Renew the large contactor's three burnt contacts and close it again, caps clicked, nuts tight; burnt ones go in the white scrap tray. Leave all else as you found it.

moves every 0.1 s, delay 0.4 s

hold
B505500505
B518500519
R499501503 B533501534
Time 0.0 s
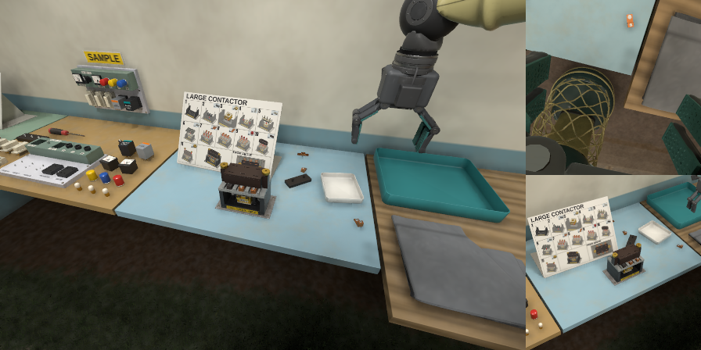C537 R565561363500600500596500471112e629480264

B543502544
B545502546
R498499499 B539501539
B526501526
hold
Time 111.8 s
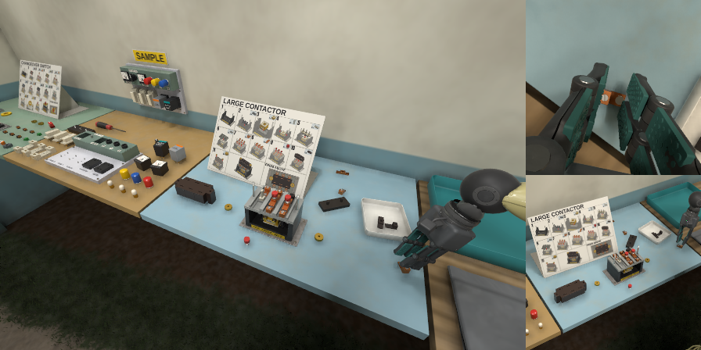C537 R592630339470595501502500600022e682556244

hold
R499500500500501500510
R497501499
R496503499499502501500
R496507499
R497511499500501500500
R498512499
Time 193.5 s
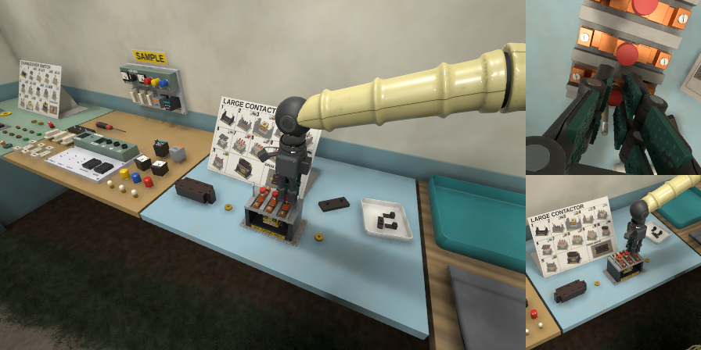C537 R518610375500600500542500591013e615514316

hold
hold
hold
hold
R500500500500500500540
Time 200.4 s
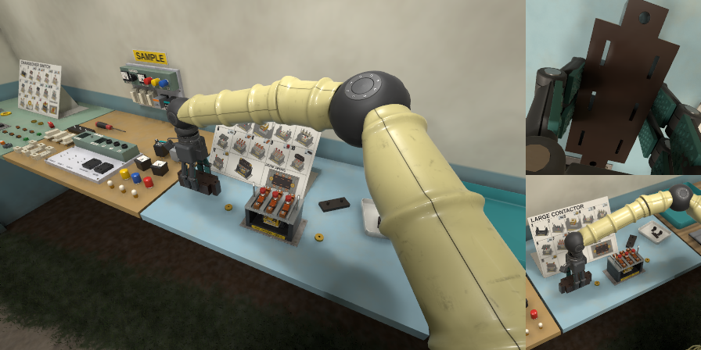C537 R448619408500600501542499591060e542535342

R551453476e552470475
R550462476
R550475477499500500500
R549492478e549491478
R548510478e547502483
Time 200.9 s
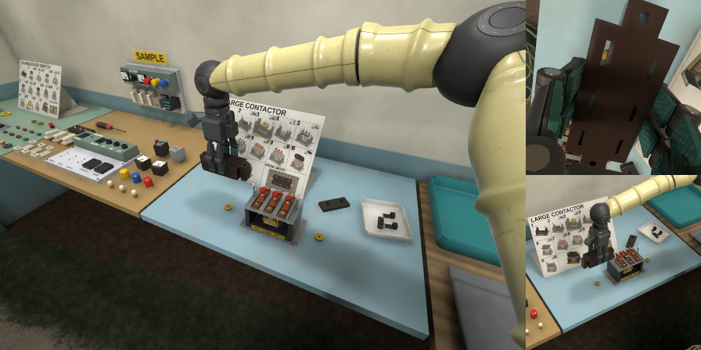C537 R475593395500600501542499591060e571515333

R542521481e539506487
R532524485
R519519490
R509511495
R504504499
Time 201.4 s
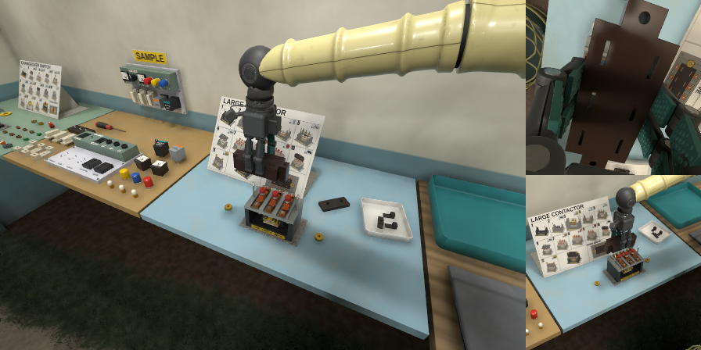C537 R501588383500600501542499591060e598506320

hold
hold
hold
R499499499
R499500499
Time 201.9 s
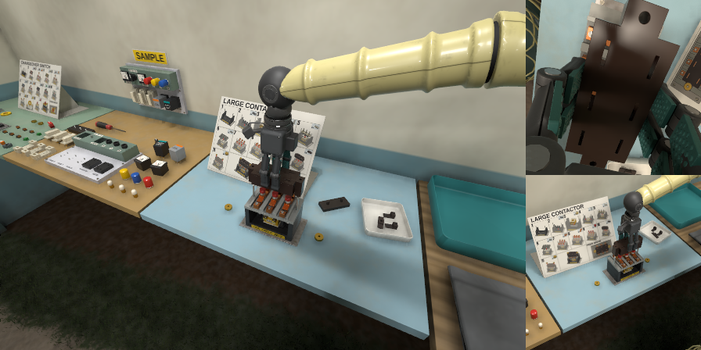C537 R509596380500600501542499591060e608508317

R498501499499500500500
R498503499
R499504500
R500504500
R500505500
R500506499
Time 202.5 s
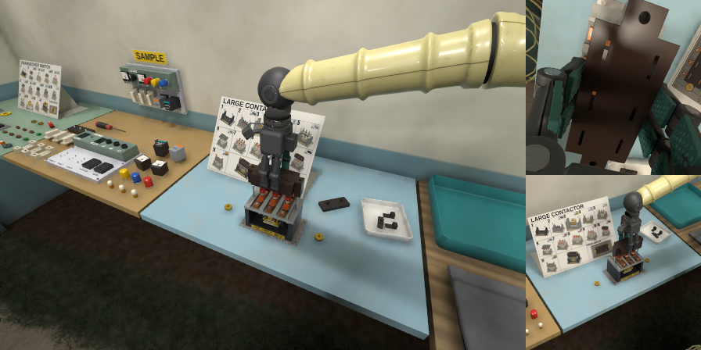C537 R509596379500600500542500591060e607509317

R500504499
R499504500
R499504500e501505503
R499505499
R500505499
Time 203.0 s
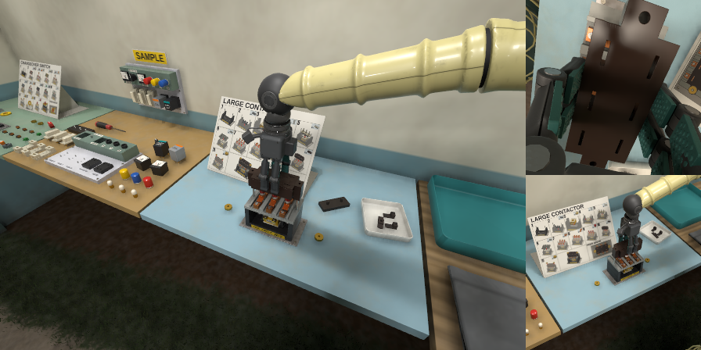C537 R509599379500600500541500591060e607510318

R500499500
hold
hold
hold
hold
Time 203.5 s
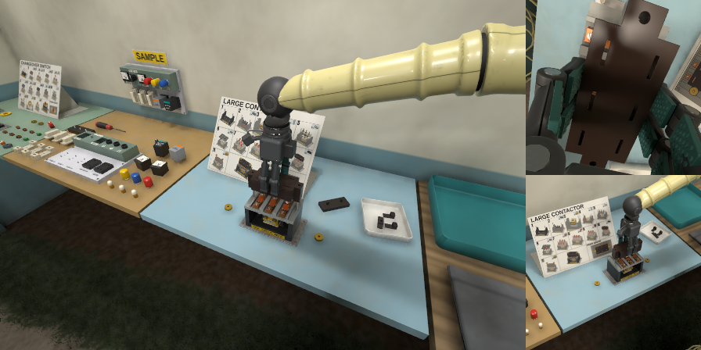C537 R509601380500600500541500591060e607511319

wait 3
R499500499
hold
R500500500
hold
R499500500
hold
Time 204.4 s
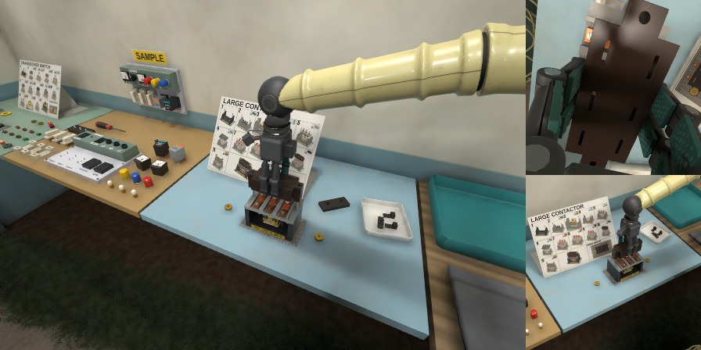C537 R509601379500600500541500591060e607511319

R499500499
hold
hold
R500500499
hold
hold
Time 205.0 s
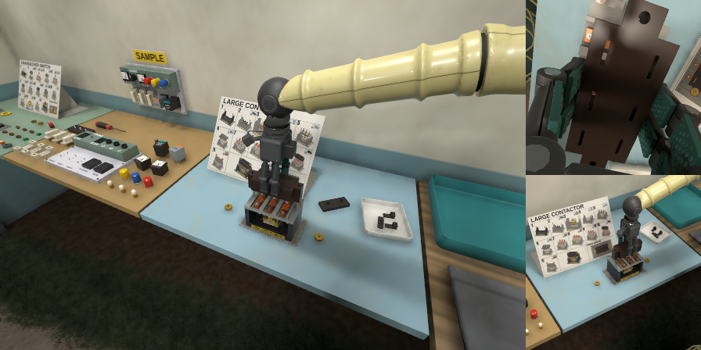C537 R509601379500600500541500591060e607511319

R500499500
hold
R500500500
hold
hold
R499499499
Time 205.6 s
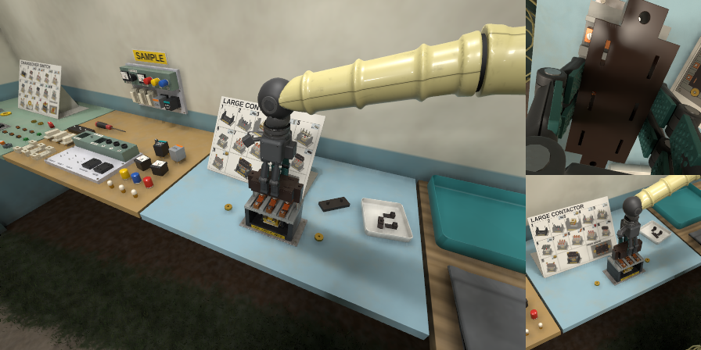C537 R509601379500600500541500591060e607511319

hold
hold
hold
R499500500
R499503500
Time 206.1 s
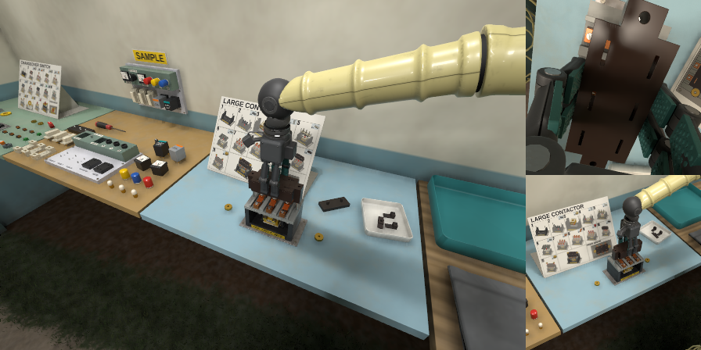C537 R509602379500600500541500591060e607511319

R500504500
R500505499
R500504499
R499504500
R499504500
R500504500
R500504499
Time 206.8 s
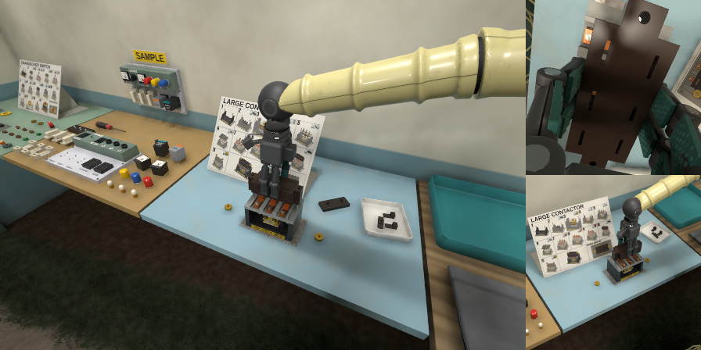C537 R509604379500600500542500591060e607511319

R499504499
R499504500
R499504500
R500504500
R500504500e502505502
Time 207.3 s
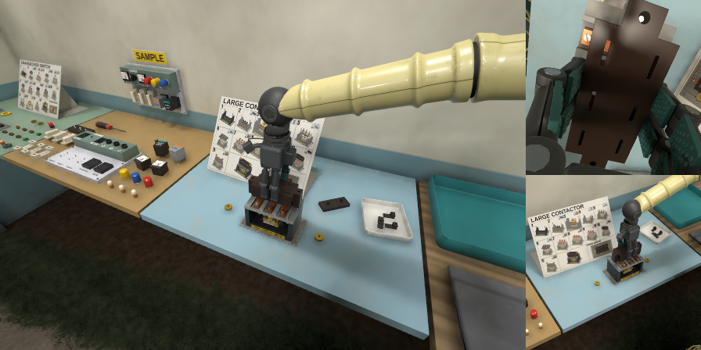C537 R509606379500600500542500591060e607512320

R499504500
R499506500
R500505500
R499504499
R499502499
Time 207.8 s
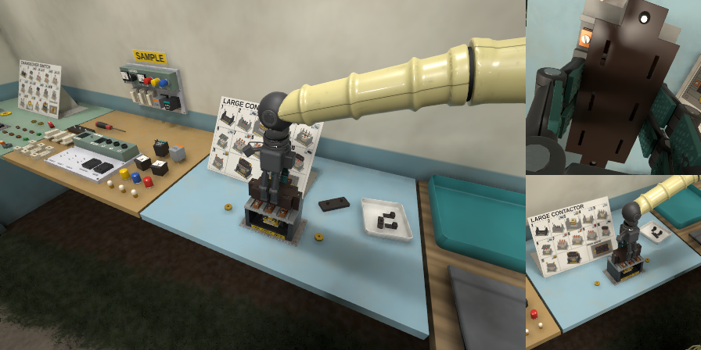C537 R509609379500600500542500591060e606513321

hold
hold
R500501500500500500520
R500500500
R500497500
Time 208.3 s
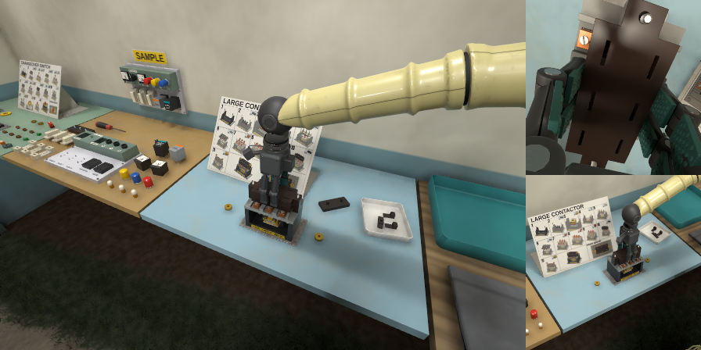C537 R509611379500600500541500591060e606514322

R500492500
R500481500
R500471500e503490492
R501466499500499500500e505490491
R504468497500496500500e507491490
R513478493500485500500e517498489
